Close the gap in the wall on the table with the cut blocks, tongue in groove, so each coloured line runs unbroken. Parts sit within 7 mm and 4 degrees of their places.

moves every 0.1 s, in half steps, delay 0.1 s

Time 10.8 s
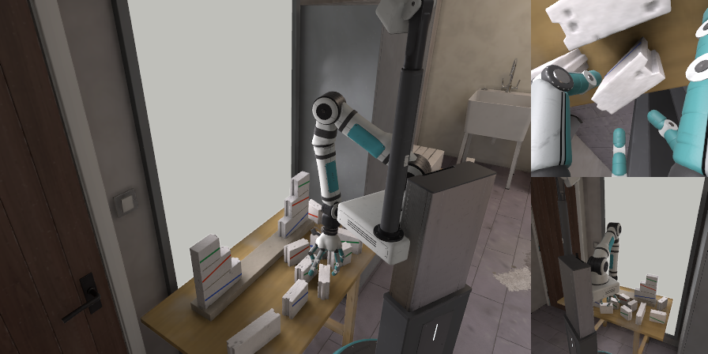C526 R553753546491597478593500462079t500453647i613463629m528538647r472538647l387463629e551590565

hold
R501516499t500502500m499499500r501499500
R503532497t500505500m497496500r503496500
R506546497t500508500m495493500r505493500
R504548499t500510500m494492500r507491500
R503536500t500511500m493491500r507491500
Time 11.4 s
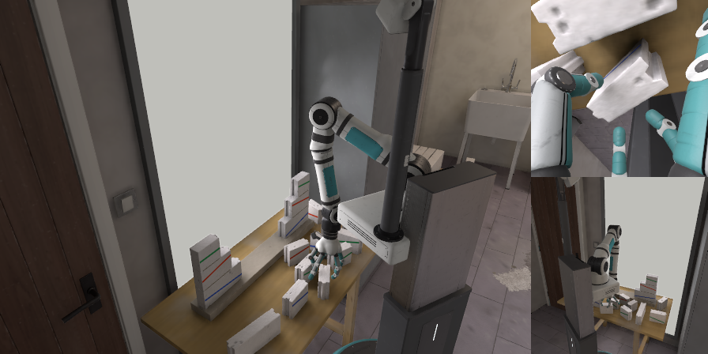C526 R553759546491597477593500462070t500457647i613463629m525535647r474535647l387463629e548597567

R500520500t500511500m493491500r507491500
Rt500505498i499500501m498497498r503496498l501500501
Rt500516492i497501503m494491494r507487493l503501503
R504500499t500526485i494502505m489485490r511479488l506502505
Rt500526485i493502506m489485491r512478488l507502506
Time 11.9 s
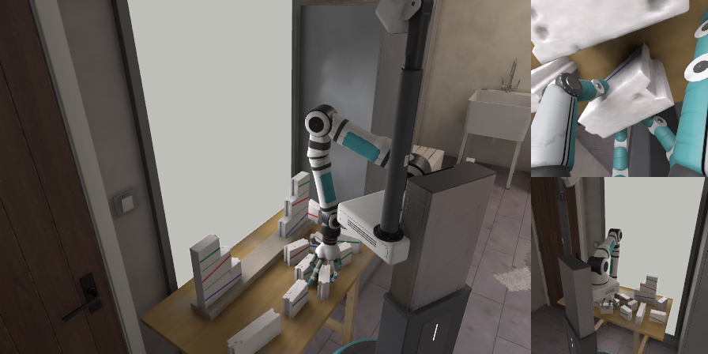C526 R553764546491597477593500462049t500467646i612464630m517524644r482529646l388464630e545603568

R503494500t500527486i494502505m490483491r512477488l506502505
R503480500i494502505m492482491r510477489l506502505
R501458499i494502505m493481491l506502505
R501426499i494502504l506502504
R503400500i497501502r509478490l503501502
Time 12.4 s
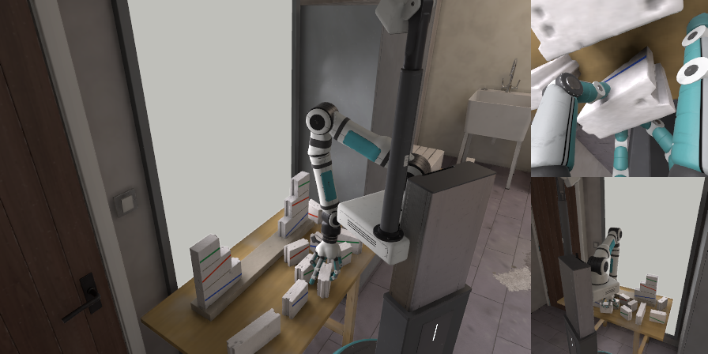C526 R553761546491597478593500462044t500469645i603467638m514524643r484527645l397467638e547599567

R500398500
R496410501m494481492r508477490
R485438507500496500500
R472462514500492500500
R463476520499486499500
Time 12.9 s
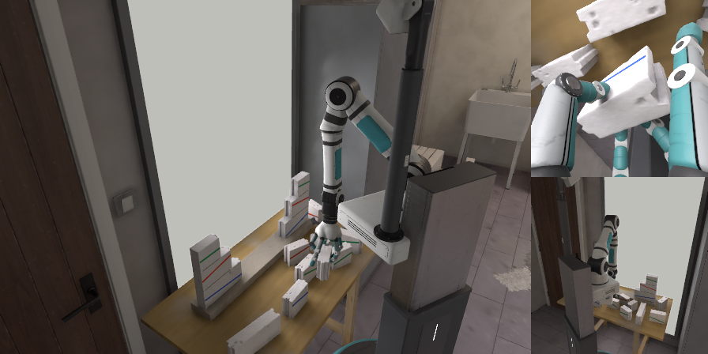C526 R551738547491597478593501463044t500468645i597469642m514524644r484526645l403469642e562575558

R459478525497482500500m495480490r507477489
R459480530499478501500
R457482536500472500500
R447482549500460500500r506476489
R438480560500448500500
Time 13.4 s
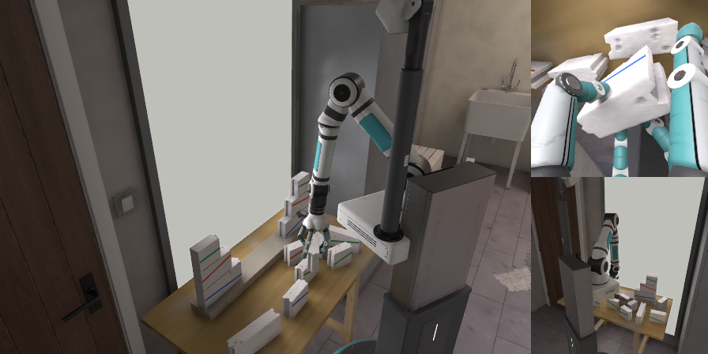C526 R540733554495597476598500481044t500468645i597469642m514523644r484526645l403469642e564573557

R432482576501434501500
R422486589501420501500t500528485m496480491r506477489
R421490596501412501500
R423492596503408500500
R430496591501408501500
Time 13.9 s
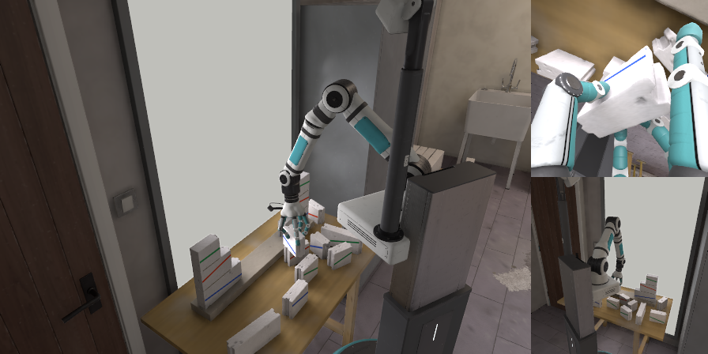C526 R520730575510597477590500543044t500468646i597469642m514523644r483526645l403469642e558581562

R435500587500408500500m497480491r505477490
R442504583501408501500
R446508578501408501500
R451512573501408501500m498480491r504477490
R457516570501408501500
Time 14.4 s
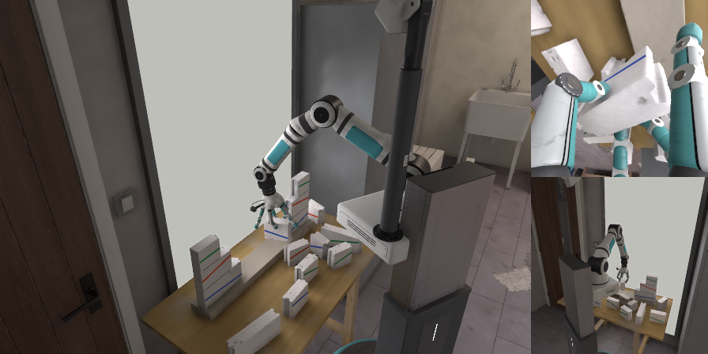C526 R504731599524597493527500596044t500468646i597469642m514523644r483526646l403469642e549596567

R464522563501408501500
R474528555501408501500
R491536538501418501500m499479491r503477490
R506544520501432501500
R518542501501454501500
